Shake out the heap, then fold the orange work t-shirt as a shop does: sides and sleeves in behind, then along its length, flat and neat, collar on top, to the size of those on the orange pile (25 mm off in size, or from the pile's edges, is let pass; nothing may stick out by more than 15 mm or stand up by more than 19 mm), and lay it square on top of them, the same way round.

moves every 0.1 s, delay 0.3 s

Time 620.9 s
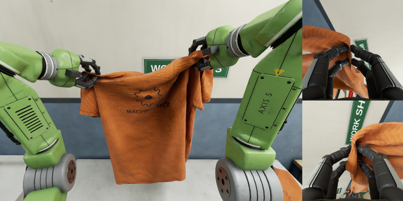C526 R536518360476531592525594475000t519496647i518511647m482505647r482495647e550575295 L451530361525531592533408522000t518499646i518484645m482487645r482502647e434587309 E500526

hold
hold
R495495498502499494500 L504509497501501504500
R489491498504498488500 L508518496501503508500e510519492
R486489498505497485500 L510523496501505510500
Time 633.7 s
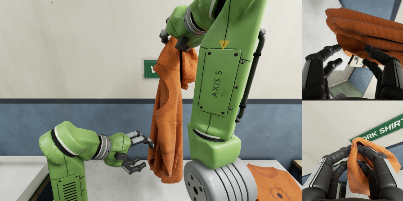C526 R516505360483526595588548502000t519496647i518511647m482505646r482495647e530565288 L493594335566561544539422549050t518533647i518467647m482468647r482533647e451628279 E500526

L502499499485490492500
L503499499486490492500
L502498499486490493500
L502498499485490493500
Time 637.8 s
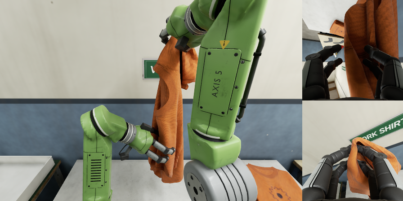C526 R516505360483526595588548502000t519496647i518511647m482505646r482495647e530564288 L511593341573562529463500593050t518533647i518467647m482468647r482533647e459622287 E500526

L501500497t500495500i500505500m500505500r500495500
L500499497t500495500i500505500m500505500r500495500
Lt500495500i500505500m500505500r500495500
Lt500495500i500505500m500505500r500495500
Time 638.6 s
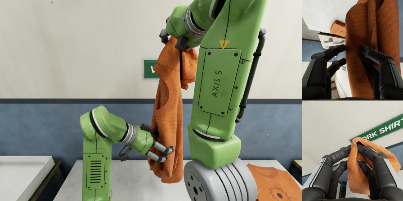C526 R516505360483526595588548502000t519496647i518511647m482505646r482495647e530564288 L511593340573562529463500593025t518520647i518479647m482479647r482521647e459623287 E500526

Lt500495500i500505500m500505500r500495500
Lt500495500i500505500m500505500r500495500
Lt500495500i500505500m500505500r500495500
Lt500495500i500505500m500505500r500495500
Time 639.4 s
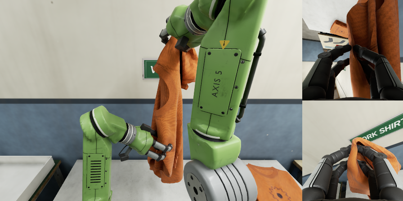C526 R516505360483526595588548502000t519496647i518511647m482505646r482495647e530564288 L511593340573562529463500593002t518507647i518490647m482491647r482510647e459623287 E500526

Lt500497499i500504498r500492499
Lt500485492i500521489m500520490r500480490
Lt500472483i500538475m500537475r500463476
Lt500463474i500550460m500548459r500453460
R500499498500500500500 L499499499m500547460r500453461
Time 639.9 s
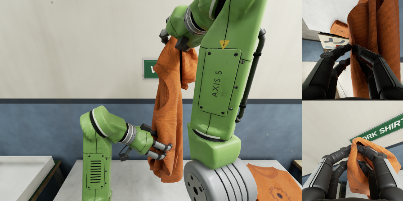C526 R516505360483526595588548502000t519496647i518511647m482505646r482495647e530564288 L511593340573562529463500593000t518506649i518490649m482493649r482508649e459623287 E500526

R504502498499501504500 L491491502505499502500i500549461m500547461r500454462
R509505498497503510500 L480481505511497506500
R511507498495504513500 L473474507515497508500r500455463
R512507498495505513500 L471473508516497509500
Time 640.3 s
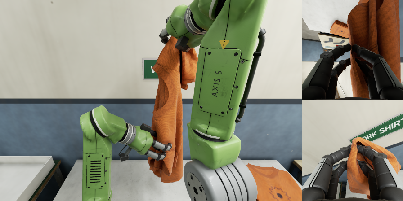C526 R516505360483526595587549502000t519496647i518511647m482505646r482495647e530564288 L511593341573562529463499593000t518506648i518490648m482494648r482507647e459623287 E500526

R512507498495505513500 L471474508516497509500
R512507498495505513500 L471474508515497509500
R512507499495504513500 L471474508516496509500
R512508499495504513500 L471474508516496509500
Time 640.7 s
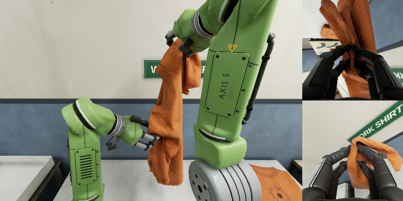C526 R521508360484529594577563493000t519496647i518511647m482505646r482495647e533566289 L500583345564562545461476589000t518506648i518490648m482495648r482506647e456616287 E500526

R513508499495505513500 L472474508516497509500
R513508498496505513500m500457465 L474473507515497509500
R512508498496505513500 L476471507513497509500
R512508498495506513500 L478469506510496510500
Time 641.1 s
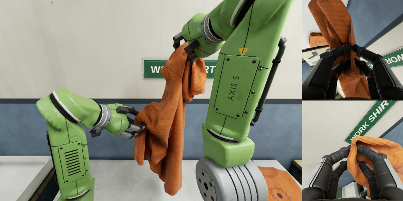C526 R526512360484533593563576484000t519496647i518511647m482505646r482495647e537567291 L487572349554557561462452579000t518505648i518490648m482495648r482506647e453610287 E500526

R512508498495507514500 L479469505508496511500
R512509498495507514500 L481469504507496511500r500456464
R512509498496507513500 L482468504507496511500
R512509498496507513500 L482467505508496511500
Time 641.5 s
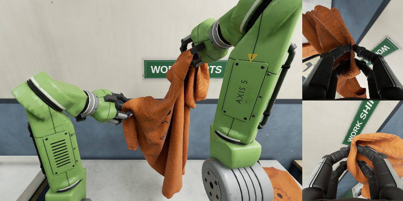C526 R531516360485536592546585474000t519496647i518511647m482505646r482495647e541569292 L477560353544553573467435568000t518505648i518490648m482495648r482506647e450603289 E500526

R513509498495507514500 L481467505508496512500
R512509499495506514500 L481467505508496512500
R512509499496506514500 L481468504507497511500
R512509498496507513500 L481468504507497511500
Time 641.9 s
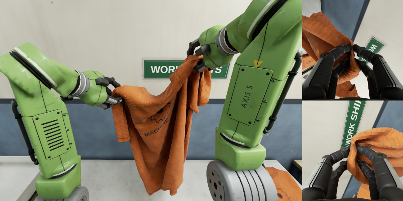C526 R536520360487539591525590465000t519496647i518511647m482505646r482495647e544571292 L468547356532552580475424559000t519505648i518490648m482495648r482506647e449591289 E500526

R512509498495507513500 L481468505508496511500
R512508498495507513500r500545462 L482469505508496511500
R508505498497505509500e507502498 L488478502506497508500
R504502498499502504500 L495490499
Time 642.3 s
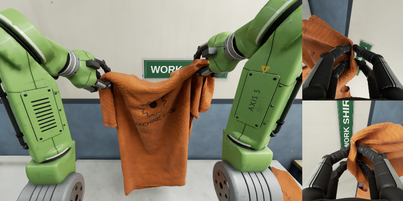C526 R541524360488542590504591458000t519496647i518511647m482505646r482495647e548574293 L460534359520548585486415551000t519505648i518490648m482495648r482506647e448580290 E500526

hold
hold
hold
hold
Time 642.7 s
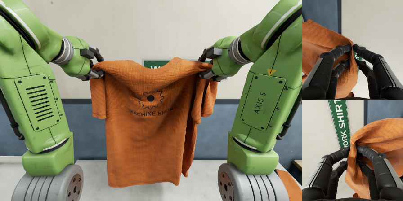C526 R544527360488544589492589455000t518496647i518511647m482505646r482495647e550575292 L456527361513544589492411545000t519505648i518490648m482495648r482506647e448575291 E500526

R499499499
R499499499
hold
hold
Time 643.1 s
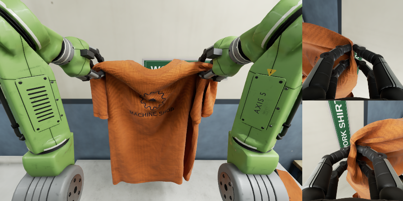C526 R544527360488544589492589455000t518496647i518511647m482505646r482495648e551575292 L456527361513544589492411545000t519505648i518490648m482495648r482506647e448575291 E500526

hold
hold
hold
hold
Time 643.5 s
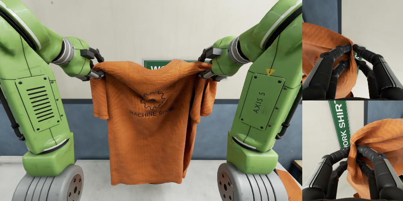C526 R543527360488544589492589455000t518496647i518511647m482505646r482495648e550575292 L456527361513544589492411545000t519505648i518490648m482495648r482506647e448575291 E500526

hold
hold
hold
hold
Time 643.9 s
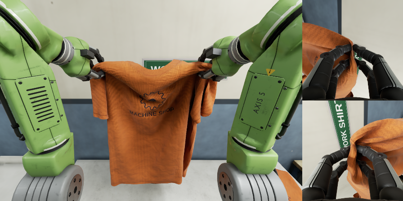C526 R543527360488544589492589455000t518496647i518511647m482505646r482495648e550575292 L456527361513544589492411545000t519505648i518490648m482495648r482506647e448575291 E500526

hold
hold
hold
hold
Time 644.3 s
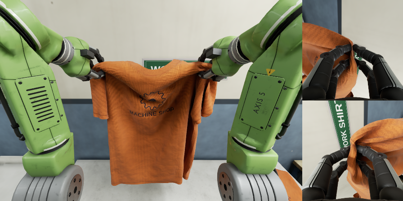C526 R543527360488544589492589455000t518496647i518511647m482505646r482495647e550575292 L456527361513544589492411545000t519505648i518490648m482495648r482506647e448575291 E500526

hold
hold
hold
hold
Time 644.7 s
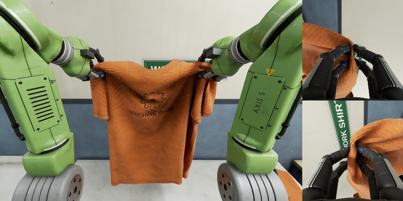C526 R543527360488544589492589455000t518496647i518511647m482505646r482495647e550575292 L456527361513544589492411545000t519505648i518490648m482495648r482506647e448575291 E500526

hold
hold
R501492500 L499491501
R503484502 L498483503
R504481504 L497480504
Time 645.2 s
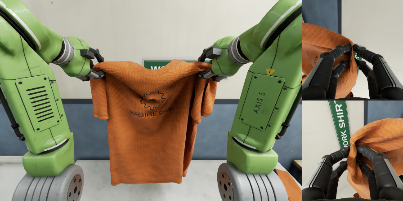C526 R543527360488544589492589455000t518496647i518511647m482505646r482495647e550575292 L456527361513544589492411545000t519505648i518490648m482495648r482506647e448575291 E500526

R504482504 L497482503
R503488501 L498487501
R501501500 L499500501
R500536509 L500535509
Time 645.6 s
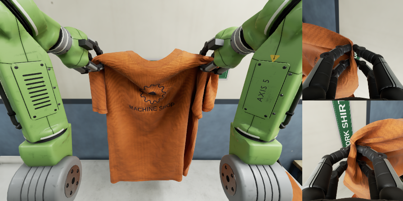C526 R544521362488544589492589455000t518496647i518511647m482505646r482495647e551570293 L455521363513544589492411545000t519505648i518490648m482495648r482506647e448570292 E500526

R500571520 L500571520
R500573522 L500574522
R500541512 L500541512e500537497
R500493496 L500493496
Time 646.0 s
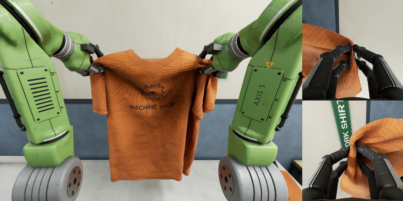C526 R545529366488544589492589455000t518496647i518511647m482505646r482495647e552573296 L454529366512544589492411545000t519505648i518490648m482495648r482505647e447572294 E500526

R500445479 L500445479
R500413467 L499414467
R500427471 L499427471
R500465484 L500464484
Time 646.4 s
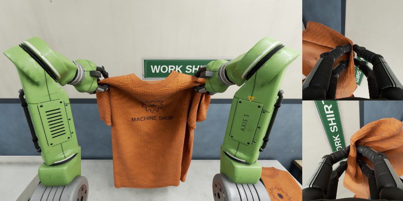C527 R545539369488544589492589455000t518496647i518511647m482505646r482495647e552589294 L455539369513544589492411545000t519505648i518490648m482495648r482505647e447588292 E500526

R500517506 L500517506
R500562524 L500562524
R500587533 L500587533
R500565522 L501565522
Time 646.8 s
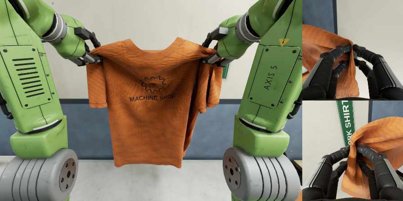C526 R545516361488544589492589455000t518496647i518511647m482505646r482495647e552564295 L454516362512544589492411545000t519505648i518490648m482495648r482505647e447564293 E500526

R500524504 L501524504
R500473478 L500473478
R500438459 L499438459r500456465
R500443462 L499443462
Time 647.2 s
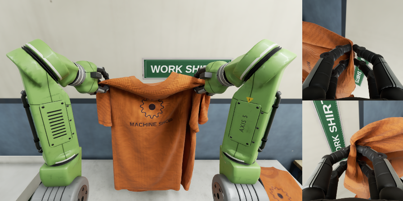C527 R545544370488544589492589455000t518496647i518511647m482505646r482495647e551590294 L455544370513544589492411545000t519505648i518490648m482495648r482505646e447589292 E500526

R500474481 L500475481
L500497500
hold
hold
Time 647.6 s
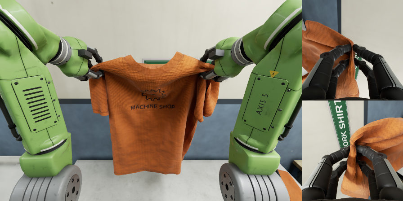C526 R545526360488544589492589455000t518496647i518511647m482505646r482495647e552576294 L454526360513543589492411544000t519505648i518490648m482494648r482505646e447575292 E500526

hold
hold
hold
L500498494
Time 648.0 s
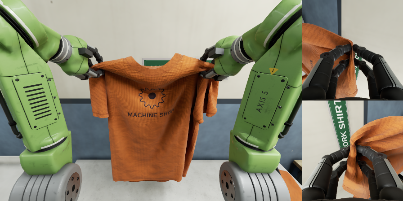C527 R545527360488544589492589455000t518496647i518511647m482505646r482495647e552575292 L454527361513544589492411545000t519505648i518490648m482495648r482505646e447574290 E500526

R500498497 L500499496
R500498497 L500499497
R501499497 L500499497
R501499497
